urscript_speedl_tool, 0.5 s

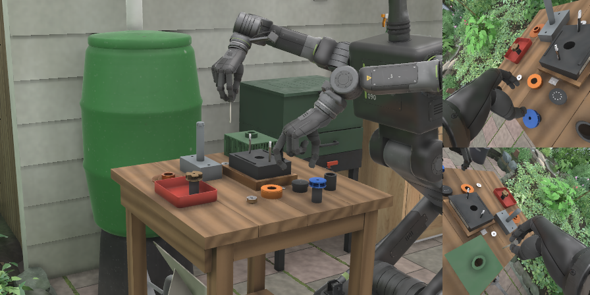R 30 326 1783, 0 100 0, -57 0 -82, 4, tips 15 37 124, 24 54 125, 6 58 124, -10 43 56, -22 41 50. L 186 421 1433, 0 100 0, 100 0 9, 54, tips 15 -12 124, 24 -81 126, 7 -82 126, -10 -40 66, -21 -39 60. Base. Camera 519, 0 26 97, 100 -1 0

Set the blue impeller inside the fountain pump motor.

speedl(in_tool([0.001, 0.000, 0.000, 0.00, 0.00, 0.00]), a=5) # right
rq_move(255) # right
set_thumb([-0.002, 0.000, 0.002]) # right
set_index([0.000, 0.000, 0.000]) # right
set_middle([0.000, 0.000, 0.000]) # right
set_ring([0.000, 0.000, 0.000]) # right
set_little([0.000, 0.000, 0.000]) # right
speedl(in_tool([-0.017, 0.077, 0.027, 0.00, 0.00, 0.00]), a=5) # left
rq_move(112) # left
set_thumb([0.000, 0.000, 0.000]) # left
set_index([0.000, 0.000, 0.000]) # left
set_middle([0.000, 0.000, 0.000]) # left
set_ring([0.000, 0.000, 0.000]) # left
set_little([0.000, 0.000, 0.000]) # left
set_base([0.000, 0.000, 0.000])
